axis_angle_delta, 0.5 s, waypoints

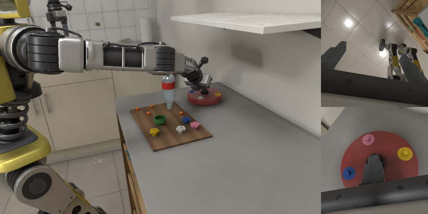R 726 -219 57, 72 12 -68, 17 -99 0, 0. L 374 402 323, 0 0 -100, 0 -100 0, 110. Base. Camera -189 -830 450, 65 65 -40, 68 -73 -7

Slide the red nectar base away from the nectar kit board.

right position: -1.9 -2.7 -1.1; rotation: 0.06 0.09 -0.99 1.6
left position: 0.0 0.0 0.0
base: 0.0 0.0 0.0
